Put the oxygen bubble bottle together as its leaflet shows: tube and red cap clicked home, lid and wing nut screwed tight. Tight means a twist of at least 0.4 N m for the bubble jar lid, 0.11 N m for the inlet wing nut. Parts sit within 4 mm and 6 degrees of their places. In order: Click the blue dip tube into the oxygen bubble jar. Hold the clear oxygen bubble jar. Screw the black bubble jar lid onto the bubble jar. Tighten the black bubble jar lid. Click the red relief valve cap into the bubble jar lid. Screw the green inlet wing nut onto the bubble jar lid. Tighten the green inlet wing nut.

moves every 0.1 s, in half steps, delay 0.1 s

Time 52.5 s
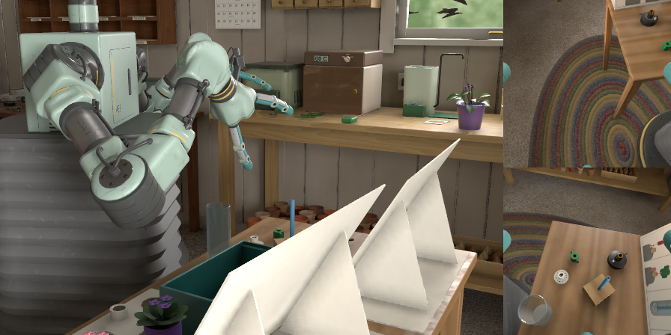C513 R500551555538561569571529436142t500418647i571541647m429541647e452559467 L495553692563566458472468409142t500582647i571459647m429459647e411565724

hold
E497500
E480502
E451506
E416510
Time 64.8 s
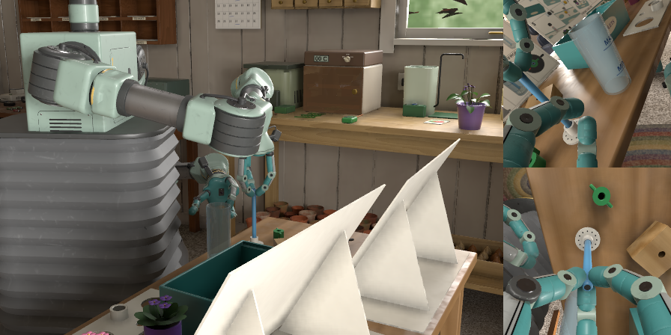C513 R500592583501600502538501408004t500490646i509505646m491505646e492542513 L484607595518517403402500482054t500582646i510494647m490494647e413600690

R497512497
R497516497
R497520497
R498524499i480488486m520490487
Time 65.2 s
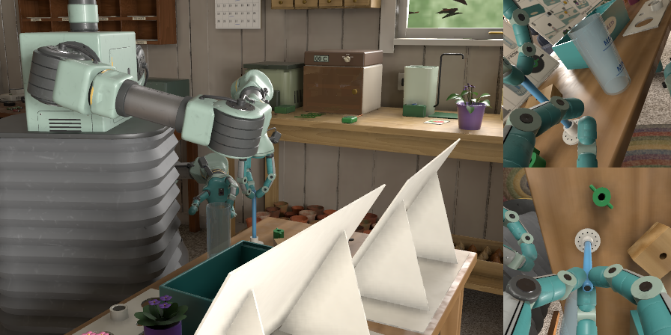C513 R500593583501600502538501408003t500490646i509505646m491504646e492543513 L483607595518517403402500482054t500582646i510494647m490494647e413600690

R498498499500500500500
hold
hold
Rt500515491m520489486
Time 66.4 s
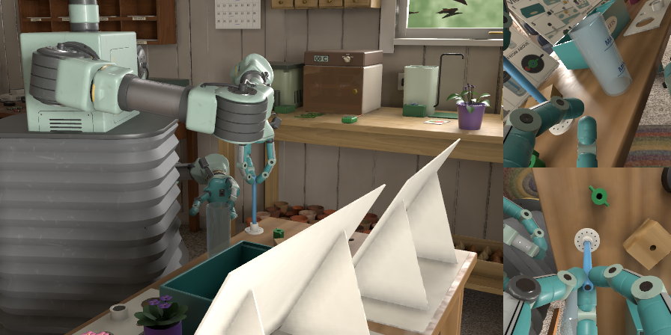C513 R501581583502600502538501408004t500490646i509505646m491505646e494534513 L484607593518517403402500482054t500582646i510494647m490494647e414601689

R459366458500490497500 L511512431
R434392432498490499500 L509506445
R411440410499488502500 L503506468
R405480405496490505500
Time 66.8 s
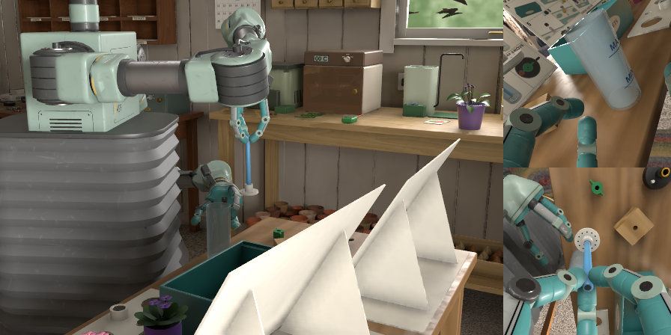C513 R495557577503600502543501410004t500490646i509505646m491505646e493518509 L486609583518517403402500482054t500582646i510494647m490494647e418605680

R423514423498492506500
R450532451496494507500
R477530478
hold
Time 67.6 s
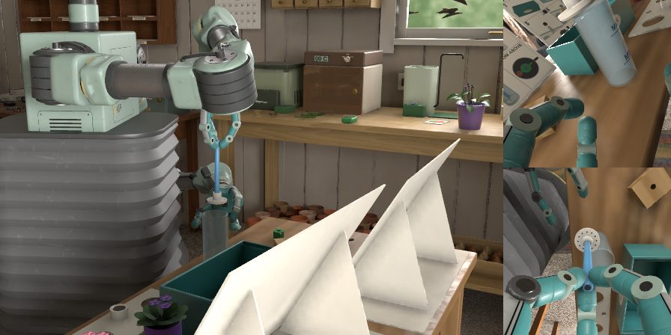C513 R481559562499600500548500412004t500490646i509505646m491505646e488520496 L486610581518517403402500482054t500582646i510494647m490494647e419606679

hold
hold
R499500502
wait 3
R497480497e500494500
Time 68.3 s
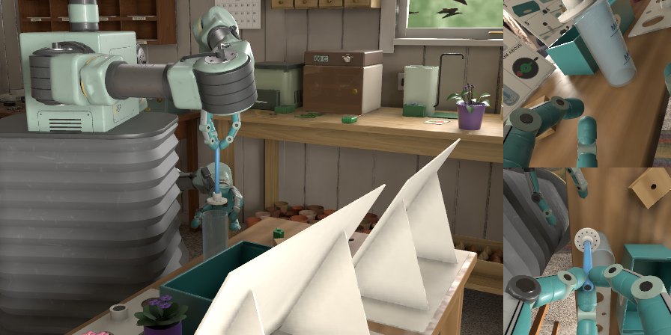C513 R481559563499600500548500412004t500490646i509505646m491505646e488520496 L486610581518517403402500482054t500582646i510494647m490494647e419606679

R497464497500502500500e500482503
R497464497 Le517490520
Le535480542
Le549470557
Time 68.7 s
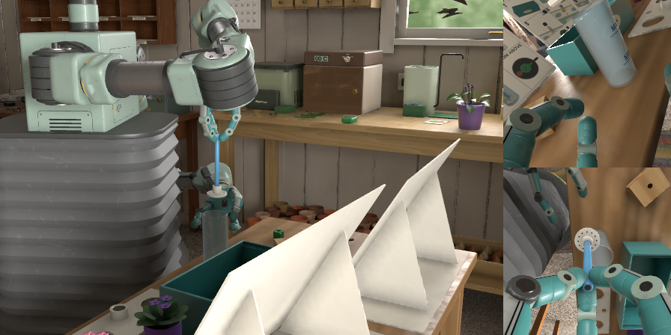C513 R481555562499600500547501412004t500490646i509505646m491505646e488518497 L486610581518517403402500482054t500582646i510494647m490494647e419605679

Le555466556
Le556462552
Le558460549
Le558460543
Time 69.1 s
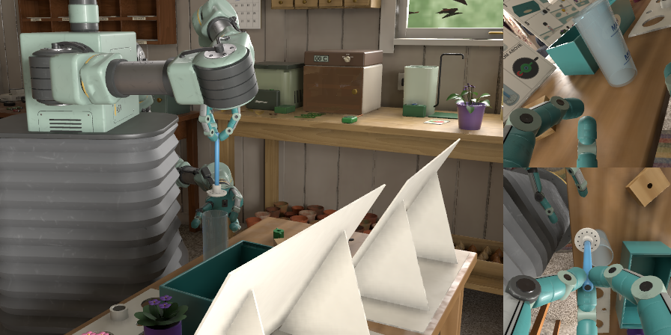C513 R481554562499600500547501412004t500490646i509505646m491505646e488518497 L486610581518517403402500482054t500582646i510494647m490494647e428600689

Le559460539
R496502476500506497500 L495494491e550470521
R495508441500512497500 L491492477e537486502
R492516418500516497500 L488490459
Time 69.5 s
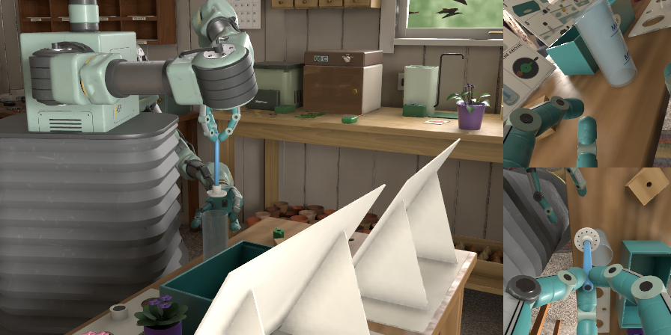C513 R481555561500600500546500411004t500490646i509505646m491505646e488518496 L486610580518517403402500482054t500582646i510494647m490494647e437593696

R491520423500514500500 L489492444
R492516450 L496496437
R496508476500504500500 L503502437
L507506441
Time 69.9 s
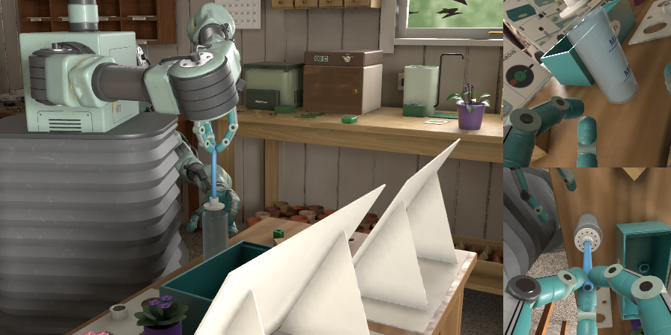C513 R480558548500600500539500408004t500490646i509505646m491505646e480520483 L485609571518517403402500482054t500582646i510494647m490494647e441595691

L509508442
L509508440
L509508440
L509508442
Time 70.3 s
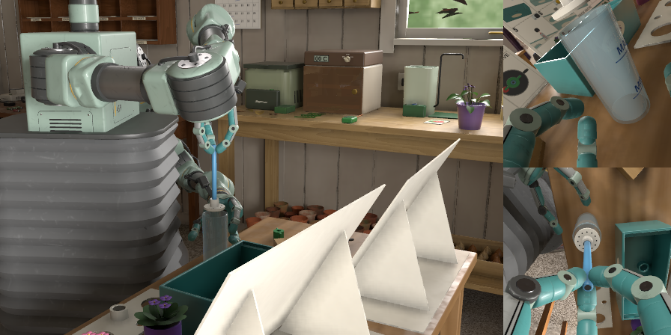C513 R480558548501600500539500408004t500490646i509505646m491505646e480521482 L487611560518517403402500482054t500582646i510494647m490494647e443600681

L508508450
L505504463
L503502481
L499498494
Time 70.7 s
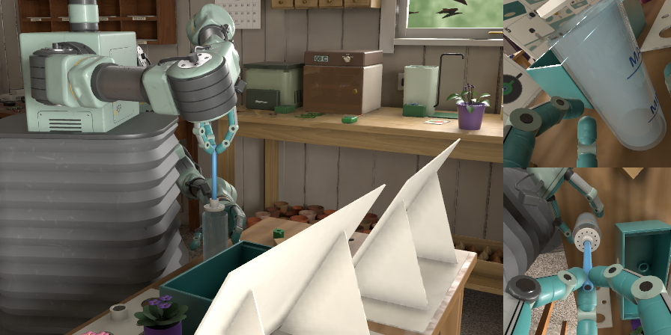C513 R480558548501600500539500408004t500490646i509505646m491505646e480521482 L488612552518517403402500482054t500582646i510494647m490494647e445603672

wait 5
L497498503
hold
hold
hold
R496502502501500498500
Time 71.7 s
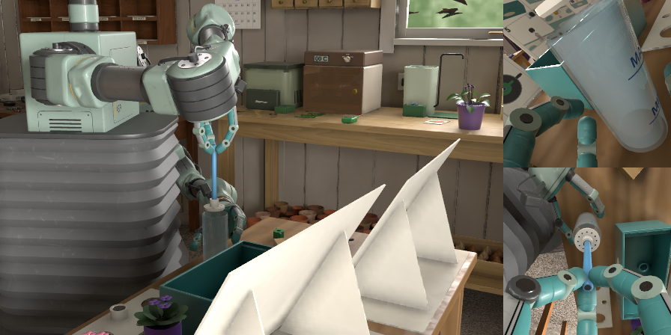C513 R480558548501600500539500408004t500490646i509505646m491505646e480521482 L489613552518518403402500482054t500582646i510494647m490494647e445603671

R494510501503500497500
R494524501
R496538502i479489486m520488486
R497556500
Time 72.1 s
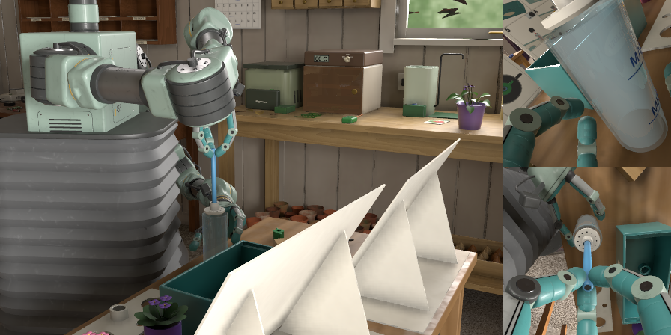C513 R479561548502600501539501408004t500490646i509505646m491505646e479522481 L488613552518518403402500482054t500582646i510494647m490494647e445603671

R499568502
R497576500e488560495
R497578500
R497580500 L497496500
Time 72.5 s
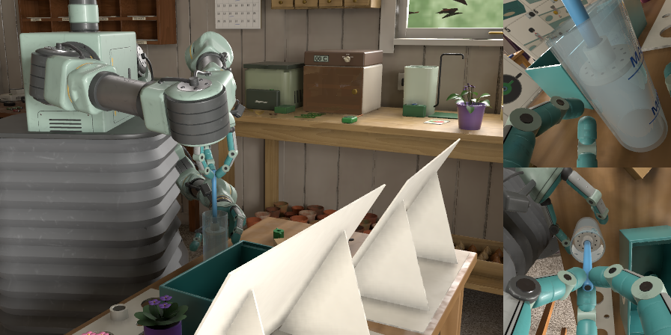C513 R479573548502600501539501408004t500490646i509505646m491504646e478530480 L489613552518518403402500482054t500582646i510494647m490494647e445603671

R499578502
R496570502
R497556500
R499538502
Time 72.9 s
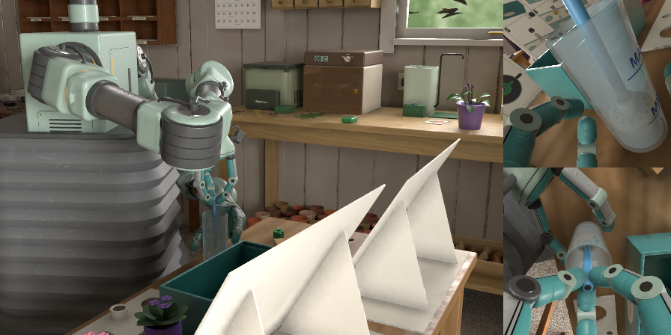C513 R479587548502600501539501408004t500490646i509505646m491504646e475540479 L488612552518518403402500482054t500582646i510494647m490494647e445603671

R499524502
hold
hold
hold
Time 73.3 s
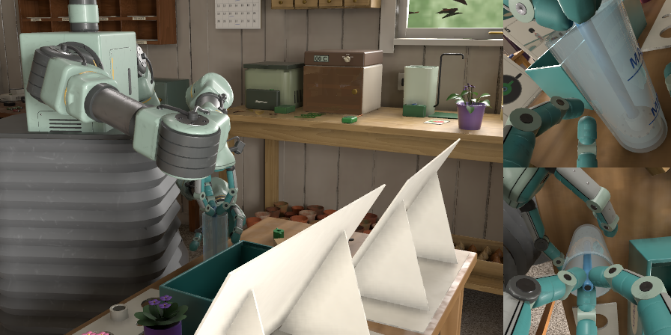C513 R479592548502600501539501408004t500490646i509505646m491504646e474543479 L488612552518518403402500482054t500582646i510494647m490494647e445603671

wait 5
R497496503t500508496i489494494m511494494 L497498500t500485500i496502500m504502500
R497494503t500501500i499500500m501500500 L494498501
R499492502t500498500i501501500m499501500 L493498499t500486500i496503500m505503500
R499488502t500497500i502501500m498501500 Lt500488500i495503500m504503500
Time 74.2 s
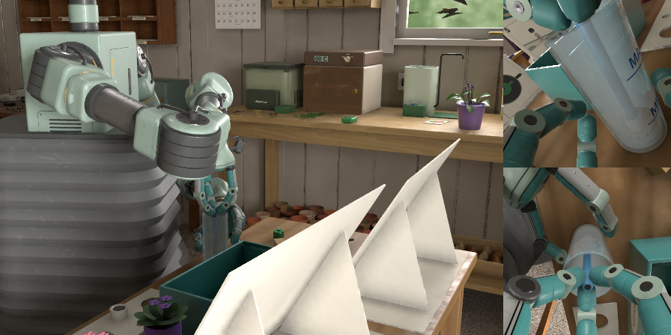C513 R479591549502600501539501408006t500489646i510506647m490505647e474543479 L488613552518518403402500482041t500569647i508495647m493496647e444603671

R497472500500502500500t500497499i503501499m497501499 L493496499t500488500
R502452504500504497500t500492500i507504500m493504500 L493496499t500492500m503501499
R528434516502514491500t500484500i514508500m486508500 L493496499t500486500i487507491m514508491
R559432529504526485500t500477501i520512501m480512501e530468530 L493496499t500476498i476515479m525516479
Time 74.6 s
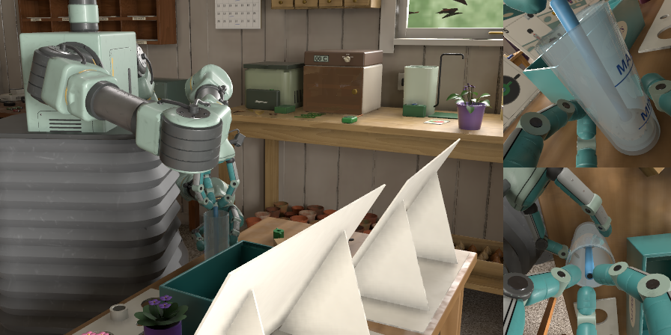C513 R480586549503600501538500407017t500483646i515508646m486508646e475541479 L487613551518518403402500482035t500561647i507495648m493495648e444604671

R595466545507534482500t500475500i522513500m478513500 Lt500467496i469519471m532520470
R617510556507538485500t500483500m484510500 L494498501i470518472m531518471
R631544562506538489500e534520557 L494500501t500466495i470518472m532518471
R635556563505538494500e536520566 L494504501i470518473m532518472
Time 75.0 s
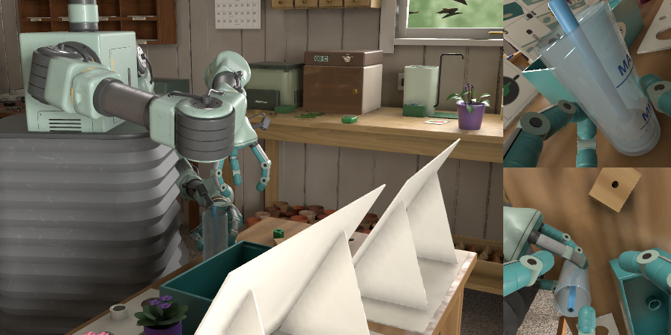C513 R497582556512599504518502402069t500457646i537521647m464521647e480538485 L487613551518518403402500482031t500559646i505497646m495497647e443604670

R635556563505536497500e538514576 L497506500
R635556563506536499500e538520586 L497510500m531519472
R635558563503538505500e540510599 Li469519472
R635558560502538510500e540508614
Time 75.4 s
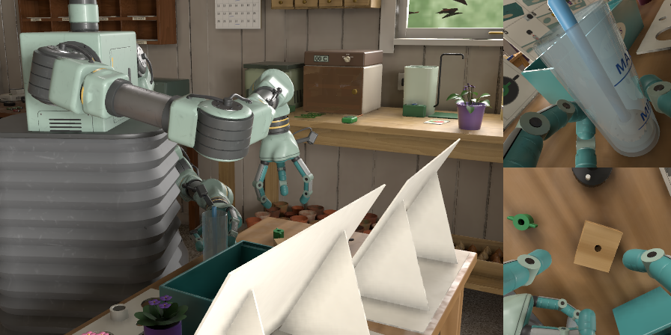C513 R521592567513599504496504400073t500455646i539522646m461522646e487541498 L486613551518517403402500482031t500559646i505496647m496496647e443604671

R621556554501534511500
R604554547498530512500
R583554538498526512500
R561554527497520510500
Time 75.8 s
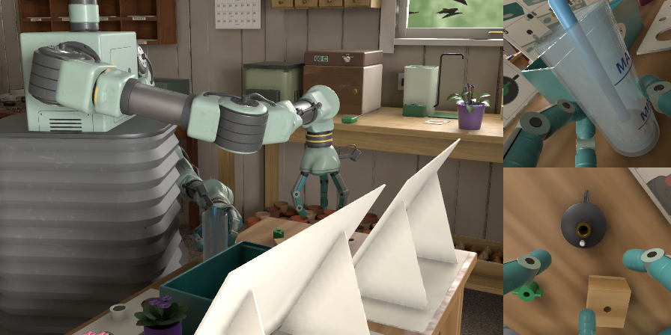C513 R541602577505600501475503403073t500455646i539522646m461522646e493542518 L486613551518516403402499482031t500559646i506496647m496496647e443604670

R537550515498516509500
R518534507
hold
hold
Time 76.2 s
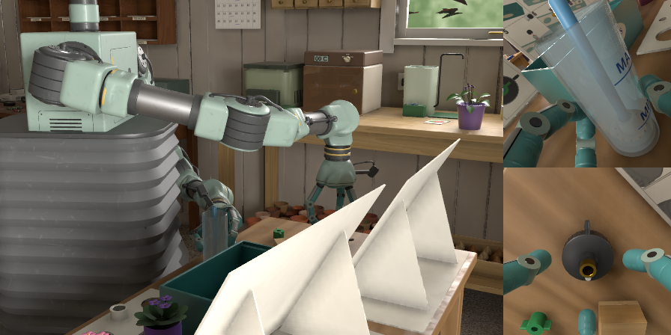C513 R548610580499600500467500406073t500455646i539522646m461522646e495544534 L486613551518516403402499482031t500559646i506496647m496496647e443604670

hold
R497498497500500500500
hold
R497500497
R498512499500498500500
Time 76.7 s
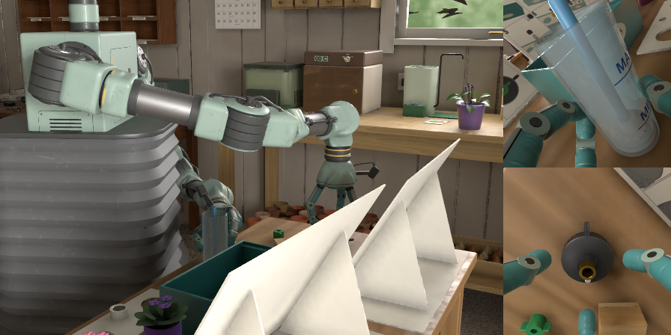C513 R548610580500600500467500406073t500455646i539522646m461522646e494544534 L486613551518516403402499482031t500559646i506496647m496496647e443604670

R498526499
R497540500500496500500
R496544499
R497542497
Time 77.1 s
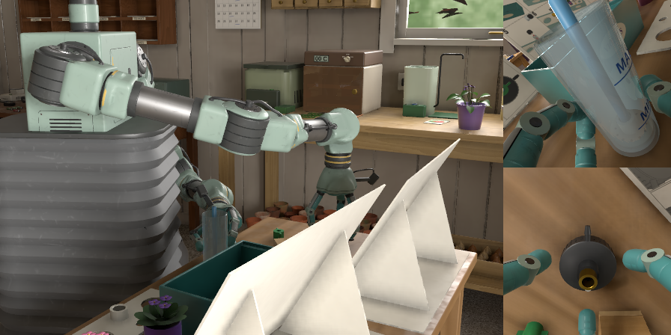C513 R548615580500600500468500405073t500455646i539522646m461522646e494546536 L486613551518516403402499482031t500559646i506496647m496496647e443604670

R498534499
R498522499
hold
hold
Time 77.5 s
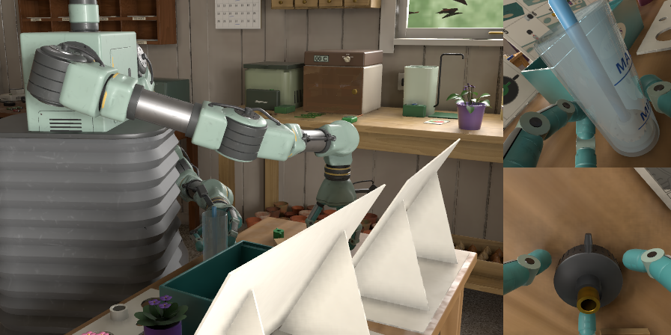C513 R548621580499600500468500405073t500455646i539522646m461522646e493550538 L486613551518516403402499482031t500559646i506496647m496496647e443604670

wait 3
R498496496
hold
hold
R497498497
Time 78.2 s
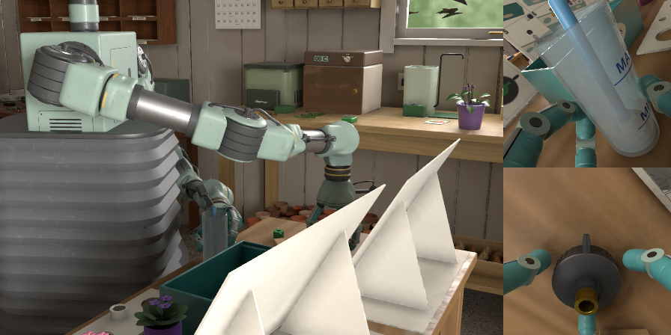C513 R548621579500600500469500405073t500455646i539522646m461522646e493550538 L486613551518516403402499482031t500559646i506496647m496496647e443604670

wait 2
R497498500t500505500i496498500m504498500
hold
Rt500505500i496498500m504497500
R497498500t500505500i496498500m504497500
Rt500505500i496498500m504497500
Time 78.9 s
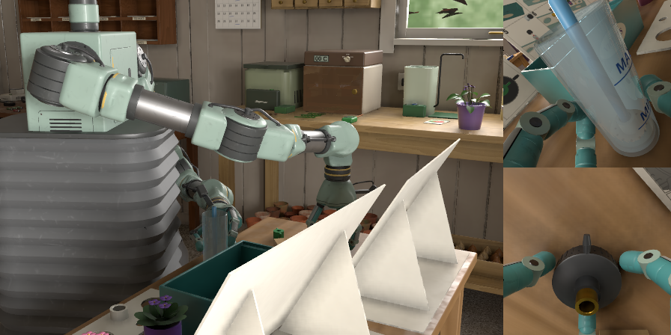C513 R548621580500600500469500405065t500460646i536521646m465520647e493550538 L486613551518516403402499482031t500559646i506496647m496496647e443604670

R497494500t500505500i496497500m504498500
R497474497501498496500t500501500i499499500m501500500
R495452496501496493500t500510497i487492496m513493496
R486434491504492483500t500520493i475485490m525485490
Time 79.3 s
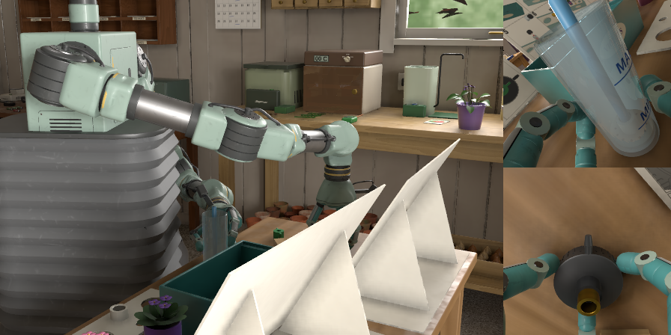C513 R548620580500600500469500405060t500463647i534520647m467519647e493550537 L486613551518516403402499482031t500559646i506496647m496496647e443604670

R476428488506486474500t500527490i467481484m533481484
R469428484508482468500
R466428482508480465500t500525490
R448432475507478464500
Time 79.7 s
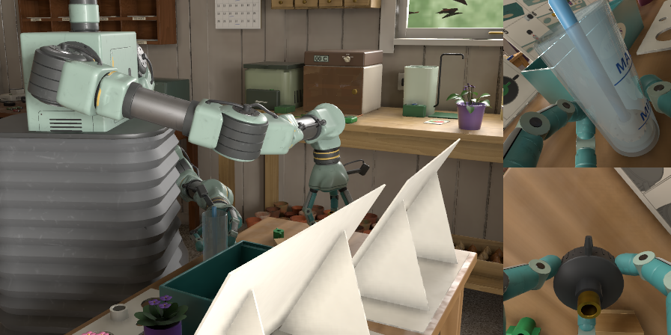C513 R546609578514599503476506403055t500466646i532518646m469518646e493546522 L486613551518516403402499482031t500559646i506496647m496496647e443604670

R426434467504476464500e475466389
R404440456500472466500e471454388
R384442445495468472500
R368446437490466481500
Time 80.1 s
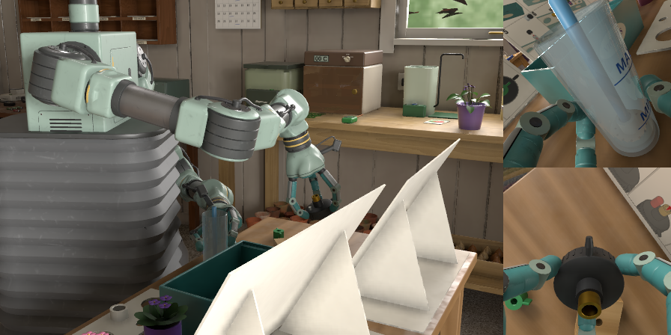C513 R535597573535593509492513401055t500466646i532519646m469518646e489541503 L486613551518516403402499482031t500559646i506496647m496496647e443604671

R356446432485464490500
R354446431480464499500
R354446431477462512500
R359448432475462526500
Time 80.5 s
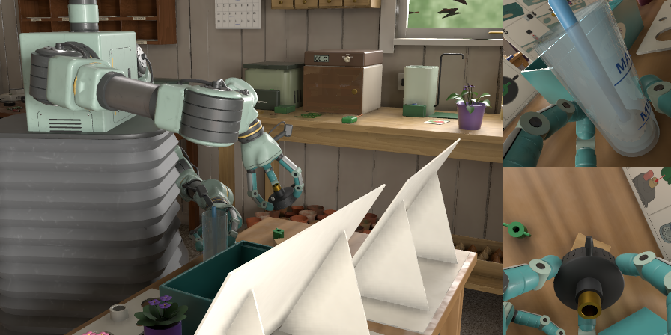C513 R512588562541590511514505401055t500466646i532519646m469518646e482531486 L486613551518517403402499482031t500559646i506496647m496496647e443604671

R362452432474462544500
R371464437475462555500
R400488451481468554500
R433510468489476545500
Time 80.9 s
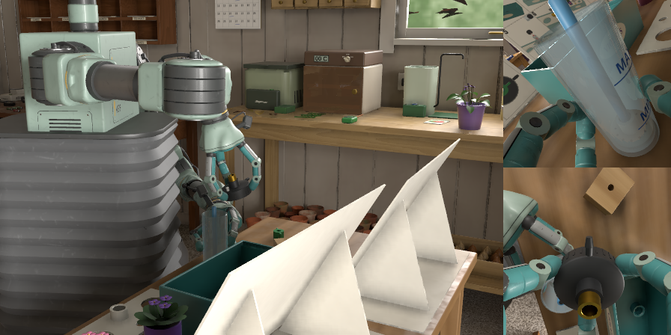C513 R488580550521598504536496407055t500466646i532519646m469518646e476520478 L486613551518517403402499482031t500559646i506496647m496496647e443604671

R466516485494488529500
hold
hold
hold
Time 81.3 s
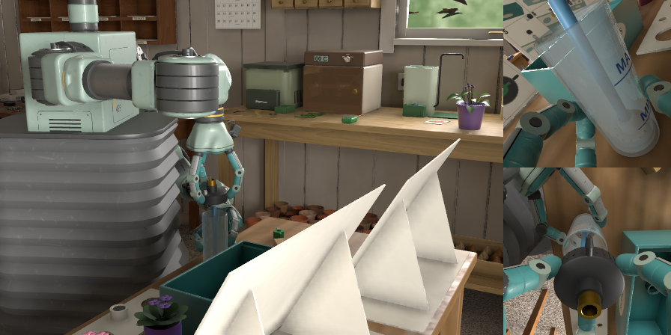C513 R478582546501600500546500411055t500466646i532519646m469518646e475520476 L486613551518517403402499482031t500559646i506496647m496496647e443604671

hold
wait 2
R500498503
hold
hold
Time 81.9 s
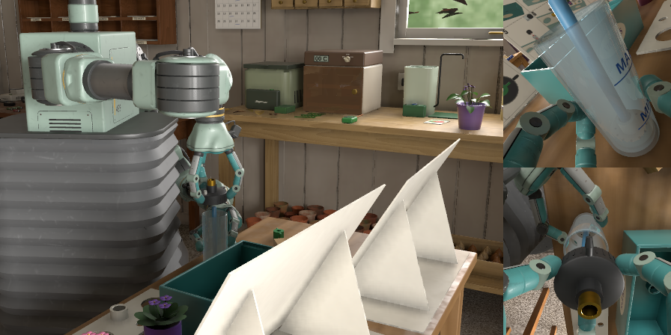C513 R478582546500600500546500411055t500466646i532519646m469518646e475520476 L486613551518517403402499482031t500559646i506496647m496496647e443604671

Rt500524491i468483485m532483484
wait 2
R502506510
R503516518500502500500
R503528518
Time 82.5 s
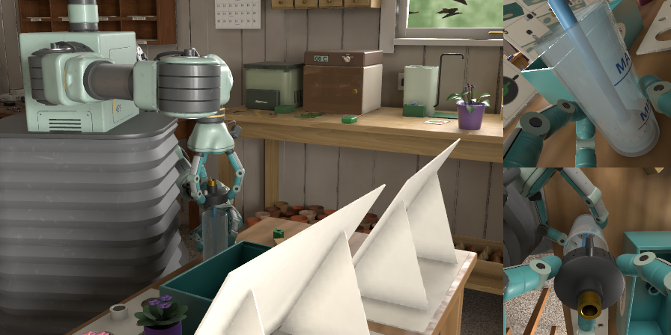C513 R479583547500600500546500411055t500466646i532519646m469518646e475520476 L486613551518517403402499482031t500559646i506496647m496496647e443604671

R501536511
R499536504500502500500
R497532500
R497524500
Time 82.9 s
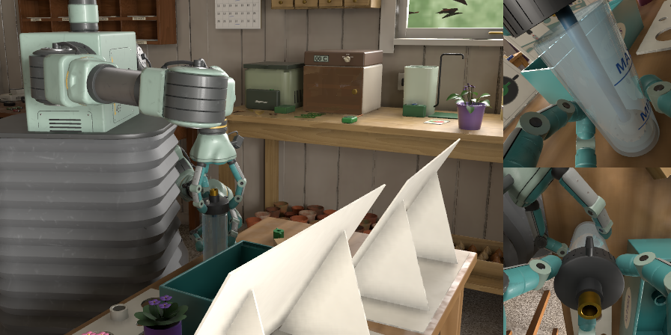C513 R479589549500600500545500411055t500466646i532519646m469518646e477524479 L486613551518517403402499482031t500559646i506496647m496496647e443604671

R498518499
R500510500
hold
hold
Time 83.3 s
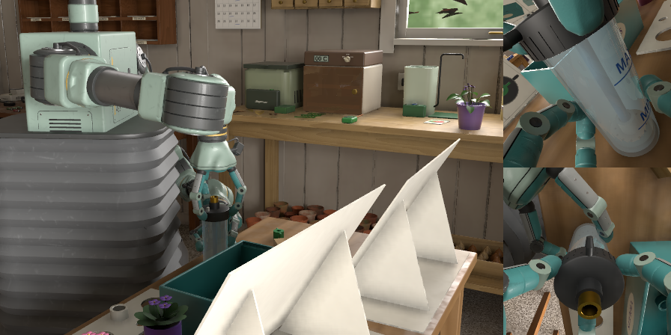C513 R479592549500600500544500410055t500466646i532519646m469518646e477527479 L486613551518517403402499482031t500559646i506496647m496496647e443604671

hold
R497498500501506498500
R497500500501516498500m533484485
R497500500501540498500
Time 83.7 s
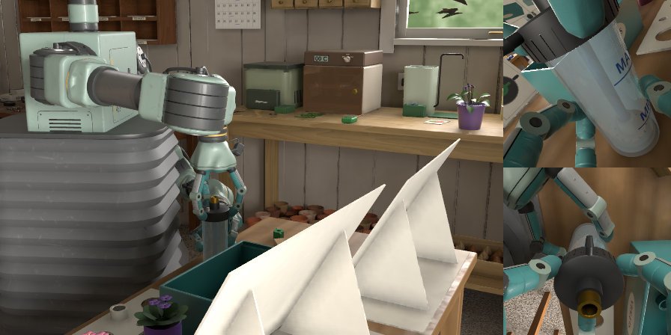C513 R479592549500600500543500410055t500466646i532519646m469518646e477527479 L486613551518517403402499482031t500559646i506496647m496496647e443604671

R499500502500568500500
R500500500501592498500
R500500500501604498500m531482485
R498500499501608498500
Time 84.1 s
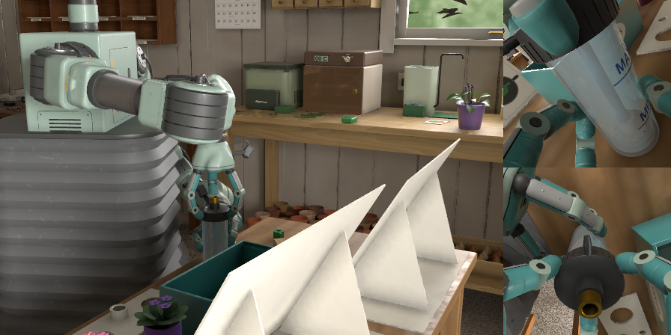C513 R479592549500600500503500400055t500466646i533518646m470519646e477530479 L486613551518517403402499482031t500558646i506496647m496496647e443604671

R497500500501608498500
R497500500500606500500i466485485m530481485
R497498500500606500500
R497498500500606500500
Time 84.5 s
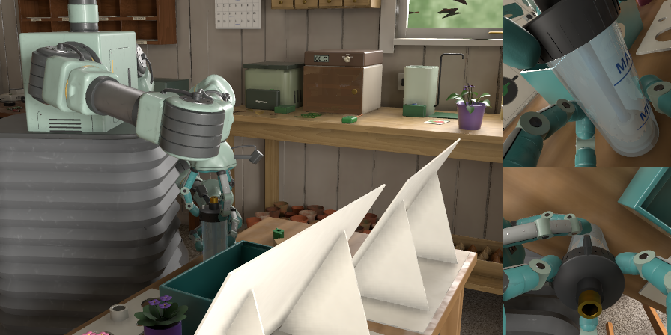C513 R479593549500600500443500418055t500466646i532518646m470519646e476536479 L486613551518517403402499482031t500559646i506496647m496496647e443604671

R497500500501608498500
R497500500500608497500
R497500500498608499500
R497498500500606500500
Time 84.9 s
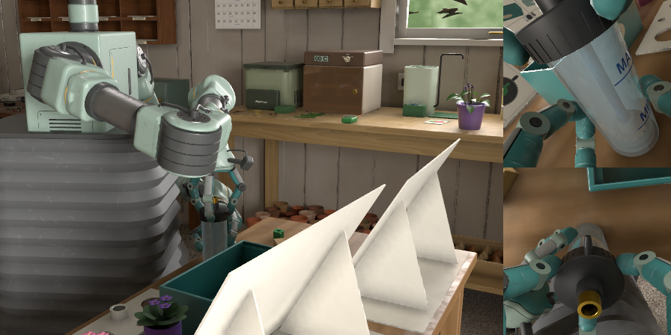C513 R479593549500600500405500469055t500466646i532519646m470518646e474543479 L486613551518517403402499482031t500559646i506496647m496496647e443604671

R497498500500606500500
R497500500500606500500
R497500500497606500500
R497500500499606502500
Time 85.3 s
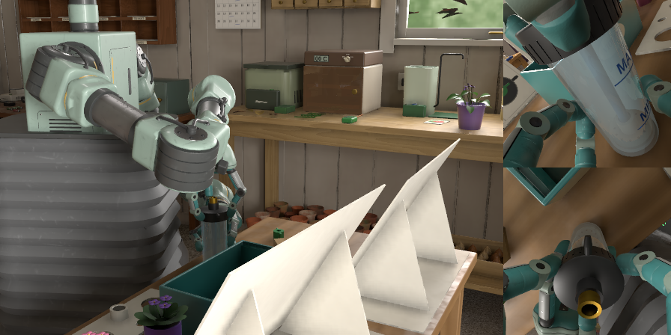C513 R480593549500600501405500532055t500466646i532519646m470518646e473549480 L486613551517517403402499482031t500559646i506496647m496496647e443604671

R497498500499606502500
R496500502500608500500
R496500502500608500500
R496500502500606500500
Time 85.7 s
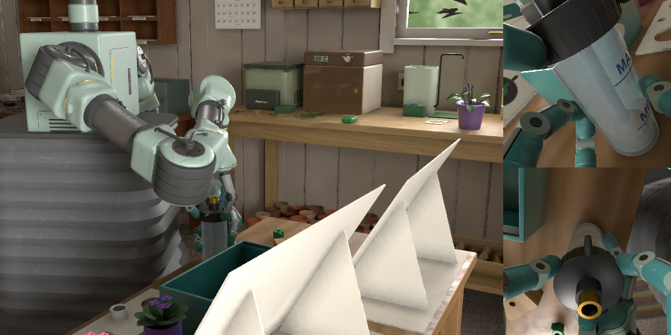C513 R480593548501600501444500583055t500466646i532519646m469518646e472555482 L486613551517517403402499482031t500559646i506496647m496496647e443604671

R496500502499588502500
R496500502499564502500
R497500503499536502500
hold
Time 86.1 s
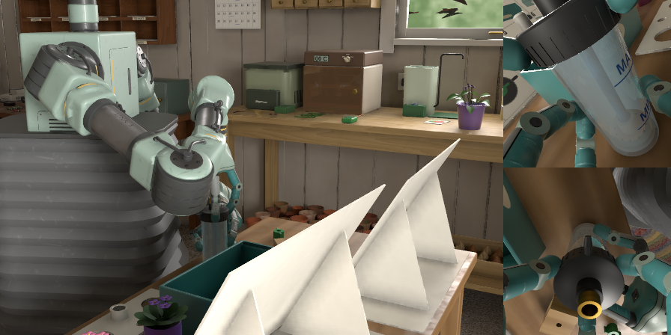C513 R480593548501600500491500600055t500466646i532519646m469518646e471559484 L486613551517517403402499482031t500559646i506496647m496496647e443604671

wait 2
R497496500t500516495i477489492m521488492
R496494502t500504499i494497499m505497499
R496484502t500499500i501500500m499500500e510478498
R497472503t500498500i502501500m499501500e517464496
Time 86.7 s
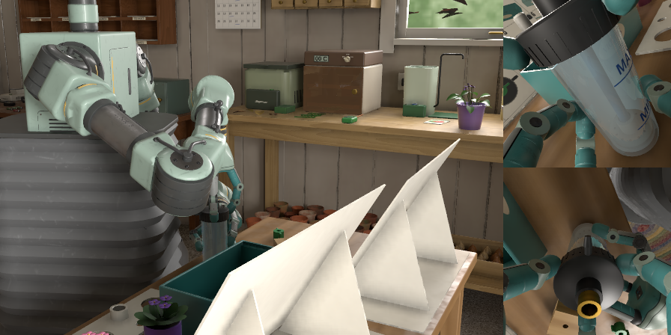C513 R480593548501600500495500600056t500465646i532519646m469518646e471559484 L486613551517517403402499482031t500559646i506496647m496496647e444604671

R499464502499494502500t500498500i503502500m498502500e521454497
R499462502500484500500t500496500i504503500m497503500e518458497
R499476502500458500500t500494500m496503500e515448489
R499488502500430500500i503502500e512430479
